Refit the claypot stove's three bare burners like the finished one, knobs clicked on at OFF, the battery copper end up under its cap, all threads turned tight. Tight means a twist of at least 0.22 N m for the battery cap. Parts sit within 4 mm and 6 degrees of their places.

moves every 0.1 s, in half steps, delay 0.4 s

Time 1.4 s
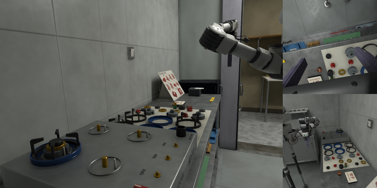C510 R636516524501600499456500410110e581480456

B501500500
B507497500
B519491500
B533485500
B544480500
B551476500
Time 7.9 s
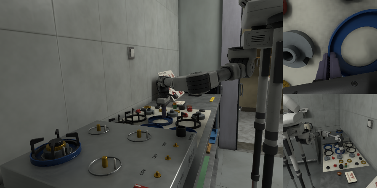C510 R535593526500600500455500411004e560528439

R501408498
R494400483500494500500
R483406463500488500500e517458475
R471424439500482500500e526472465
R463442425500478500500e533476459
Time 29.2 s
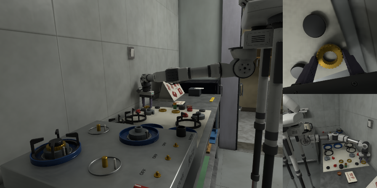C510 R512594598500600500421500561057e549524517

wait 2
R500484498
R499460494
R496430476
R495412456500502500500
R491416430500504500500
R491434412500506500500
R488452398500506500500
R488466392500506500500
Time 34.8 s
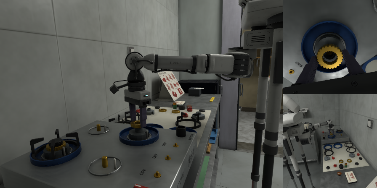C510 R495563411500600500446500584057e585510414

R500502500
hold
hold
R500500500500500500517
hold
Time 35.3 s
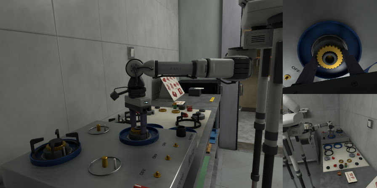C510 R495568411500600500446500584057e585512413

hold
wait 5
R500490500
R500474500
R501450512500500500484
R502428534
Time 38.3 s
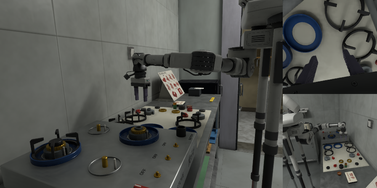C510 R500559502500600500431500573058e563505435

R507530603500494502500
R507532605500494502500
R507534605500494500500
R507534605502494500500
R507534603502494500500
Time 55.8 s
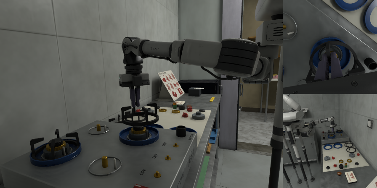C510 R492547424500600501595500533007e558503364

R500510500
R501526498
R501540496498500499500
R501546498
R500538500
R500528500
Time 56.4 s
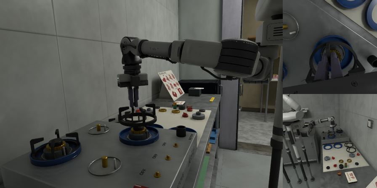C510 R491548423500600500595500530007e558504364

R500524500
R502522499
R501516498
R499506498
R500500500
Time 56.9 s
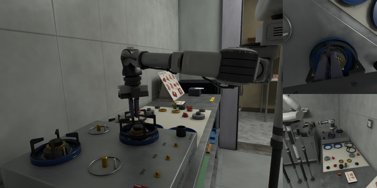C510 R491559422500600500595500530007e558509363

hold
hold
R500502500500500500516
hold
hold
hold
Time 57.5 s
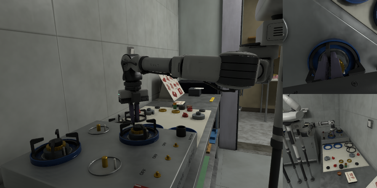C510 R492563422500600500595500530007e558511362

hold
hold
R500490500
R500474500
R510454508500500500497
R530436519500500500497
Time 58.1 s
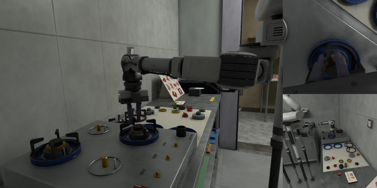C510 R492563422500600500595500530023e558511362

R550452534
R568498546
R576538553
R574560553
R569568550e496538499
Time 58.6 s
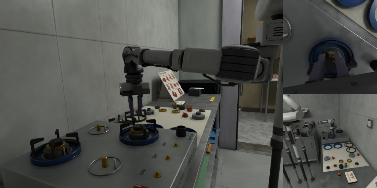C510 R494554424500600500595500530023e559506362

R566574547
R563576544
R558578541
R548570533
R533552522
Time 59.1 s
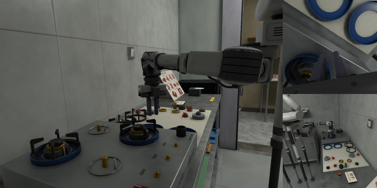C510 R513562438500600500595500530020e560510361

R520530513
hold
hold
hold
hold
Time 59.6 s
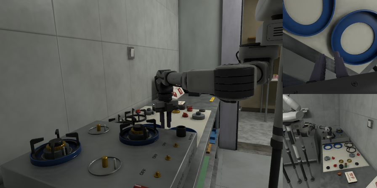C510 R527581448500600500595500530020e557518363

R500518500
R501536502
R501544502
R499540502501500502480
R500528500
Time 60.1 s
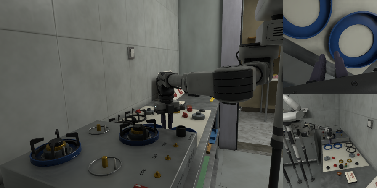C510 R528583449500600500595500530020e557519363

R500514500500500500500
hold
hold
hold
hold
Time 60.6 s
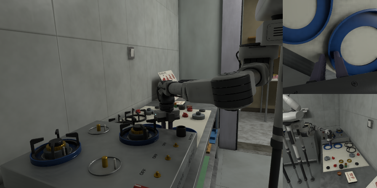C510 R528592449500600500595500530020e557524364

hold
R499480498
R499458496500502500500
R494426493500504500500e504466493
R486402487500508500500e506460492
R477394477499514498500
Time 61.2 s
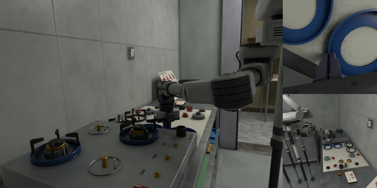C510 R528592449500600500595500530004e557524364

R467398467499518498500
R457410455500524500500
R447418448500530500500
R439430439500534500500
R433442435500536500500
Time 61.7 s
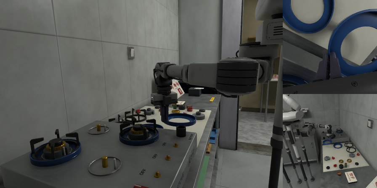C510 R524569445500600500597500522004e559514362

R433456433498538501500e514464496
R430466431498538501500e510464499
R430476429498538501500e502486501
R430486429500540500500e495502503
R430496429500540500500
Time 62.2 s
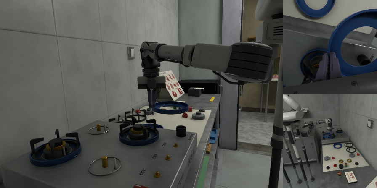C510 R506549427500600500599500489004e564503359

R430504429498538501500
R430512431498538501500
R429518432498540501500
R429526432498540501500
R428532430498538501500
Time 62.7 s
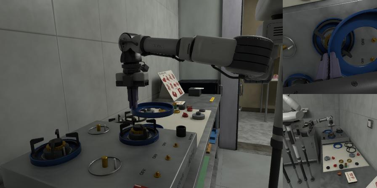C510 R490546409500600501590500457004e564502359

R429540432498538501500
R433546435498536501500
R448542450498528501500
R467530467498520501500
R484516486498510501500
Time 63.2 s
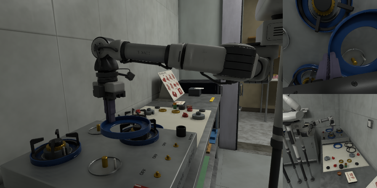C510 R471552390500600501569500428004e557506364

hold
hold
R500500500
R500504500
R500522500
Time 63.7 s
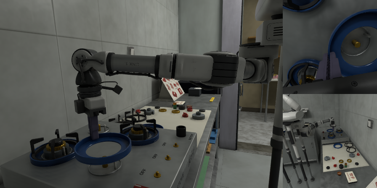C510 R461560380500600500554500416004e551510370

R498542499
R499542498
R500532500
R500526500
R500524500
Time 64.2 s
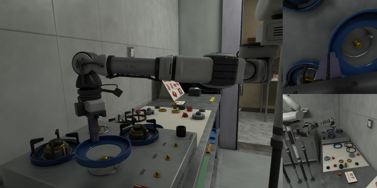C510 R461563380500600500554500416004e551511370

R499516498
R499508498
R500504500
R501502502
hold
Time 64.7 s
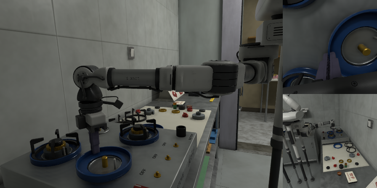C510 R461572380500600500554500416004e551515370

hold
R500500500500500500517
hold
hold
hold
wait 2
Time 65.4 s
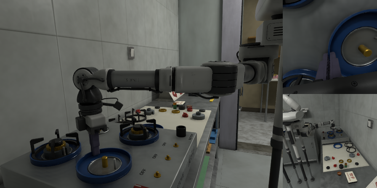C510 R461573380501600500554500416004e550516370

R500490500
R500472500
R511450510501504502524
R528430528500512500500
R545426546500518500500
R558440563500524500500
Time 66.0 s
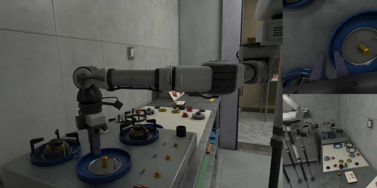C510 R461571380500600500554500416021e550515370

R568460571500528500500
R573474576499532498500
R576484577499532498500e524502479
R576492579499532498500
R577498581501532498500
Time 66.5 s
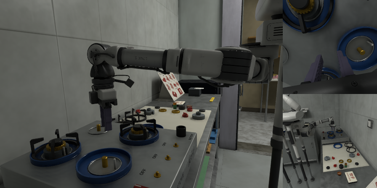C510 R471555391499600500540500409041e556508365

R577500581501532498500
R577504581502532499500
R577508581500532500500
R577510581499532498500
R577512581501532498500
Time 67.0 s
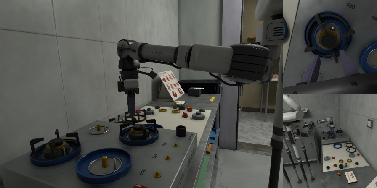C510 R491551413500600499512500401045e562507360

R577512581501532498500
R576514579499532498500
R574516580500532500500
R574516580502532499500
R574518580501532498500
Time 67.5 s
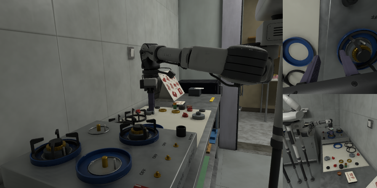C510 R512553435500600500482500402045e562507360

R574518580499532498500
R574520580500532500500
R574520580502532499500
R576520579502532499500
R574522578500530500500
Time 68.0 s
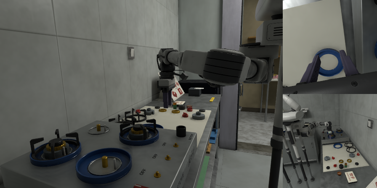C510 R534558459500600499451499413045e550508371

R574524578500530500500
R574524578501532498500
R574524580501532498500e460512608
R574524578500530500500e465516619
R574526578500530500500e475512624
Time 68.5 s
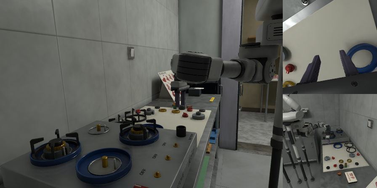C510 R552563478499600499430499429045e539508387

R574528578502530499500e484512622
R574530578502530499500
R572530576502530499500
R562528564500526500500
R545520546500518500500
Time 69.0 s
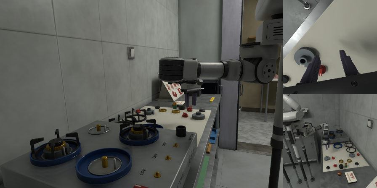C510 R572570499500600499412499452045e528511418

R525512526502510499500
hold
R501500502
hold
hold
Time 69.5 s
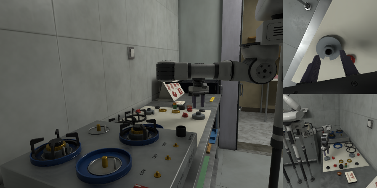C510 R587577516500600499404499473045e528514447

R498518499
R495536497500502500500
R498548499
R498546501500500500460
R500532500500500500460
R500516500500500500460
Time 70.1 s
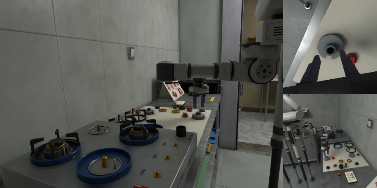C510 R588578517500600500403500474045e529515448

hold
hold
R500500500500500500468
hold
hold
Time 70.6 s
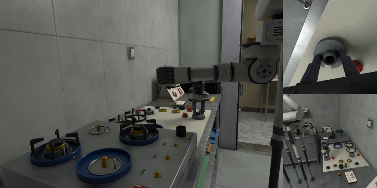C510 R587588516500600500403500475045e529519448

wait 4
R497480497500496500500
R492460492500492500500
R480442478500480500500
R469434467500468500500e492474446
R463440460500464500500
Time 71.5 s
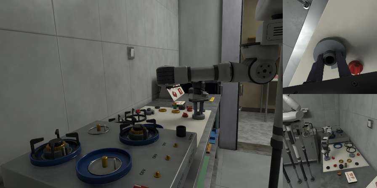C510 R587588516500600500403500474028e529519448

R460452459500462500500
R461460461500460500500
R461466461500460500500
R462470458500462500500
R462472458500462500500
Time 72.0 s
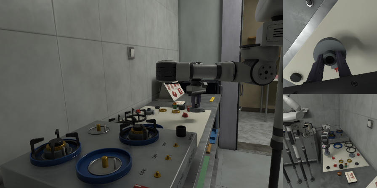C510 R580573509500600500413500452028e527513438

R461472461500460500500
R461474461499460498500
R462478458500462500500
R462480458498462501500
R462478458498462501500
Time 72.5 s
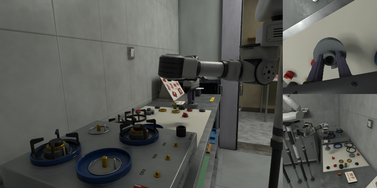C510 R570564498500600500436500423028e528508419

R462480458500460500500
R462482458500460500500
R465482460500462500500
R465482460500462500500
R462482458500460500500
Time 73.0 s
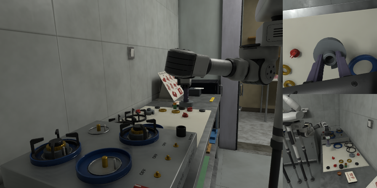C510 R560559486500600500468500405028e532505402

R462484456500460500500
R464486458500462500500
R464486458500462500500
R464484458500462500500
R464486458500462500500
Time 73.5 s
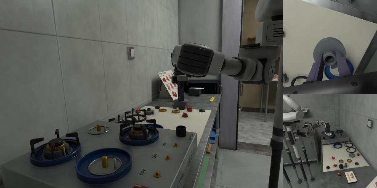C510 R550554475500600500505500400028e540502387

R464486458500462500500
R464488458500460500500
R464488458499460502500
R466488457499462502500
R466488457500462500500
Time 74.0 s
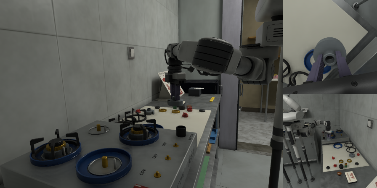C510 R540551463501600500540500409028e548501375

R466490457500460500500
R466492455500460500500
R464490456500462500500
R464490458500462500500
R466492457500462500500
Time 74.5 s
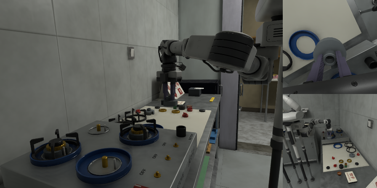C510 R530548450500600500574500432028e558498365

R466492457501462502500
R466492455501460502500
R468492455500460500500
R468494457500462500500
R466494457500462500500
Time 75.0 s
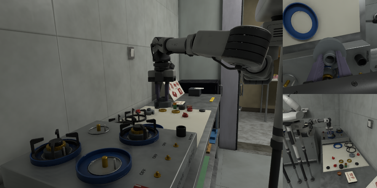C510 R521546440500600500592500460028e563497361

R466494455500462500500
R468494455500460500500
R468496455500460500500
R468498457500462500500
R468498457501462502500
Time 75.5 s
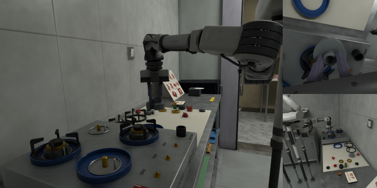C510 R512544428500600500600500496028e569495358

R468498455501462502500
R468498455500460500500
R468500455500460500500
R468500455498462501500
R469500454498462501500
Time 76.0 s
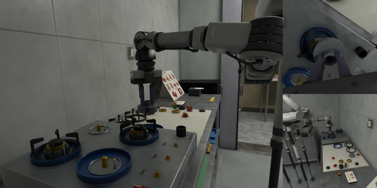C510 R504544415500600500595500532028e572494356

R469502454501462502500
R469504454501462502500
R469506454500460500500
R468506455500460500500
R469508454500462500500
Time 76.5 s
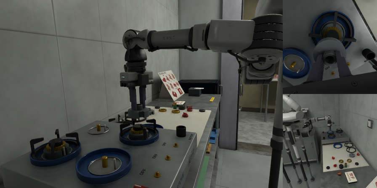C510 R495545403500600500577500564028e572493356

R469510454500462500500
R469512454501462502500
R469516454501462502500
R469522454500460500500
R472526456500462500500
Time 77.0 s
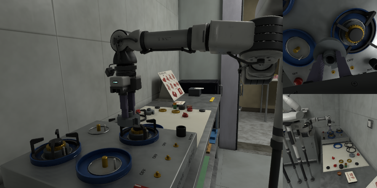C510 R487547390501600500548500588028e571494357

R478522464498472501500
R486516477498482501500
R493508489501490502500
hold
R500498500500500500500
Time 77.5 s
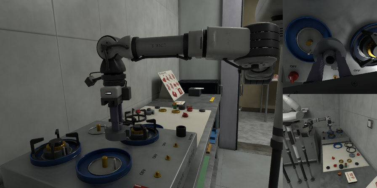C510 R479553377500600500514500599028e568496358

hold
R498498499
R489502480
R478506462
R472508458
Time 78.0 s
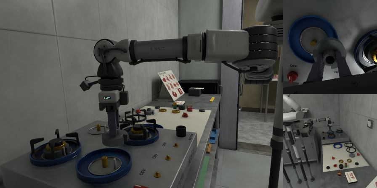C510 R478555375500600500508500600028e567498358

R474510463
R482512472
R489514482
R494524491
R497534497
